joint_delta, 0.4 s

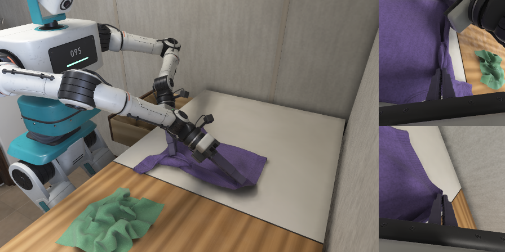R joints 93 0 -131 65 -139 52 52, 732 -50 849, 84 -10 -54, 39 -58 72, 4. L joints 70 46 -92 117 -130 41 85, 474 29 827, 40 -57 -72, -9 -81 58, 4. Torso joints 319. Base. Camera 841 -700 1417, -33 79 -51, 92 38 -1

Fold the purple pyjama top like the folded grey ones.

R489484491483490503308496 L499500499499498498500499 T502 B500500500
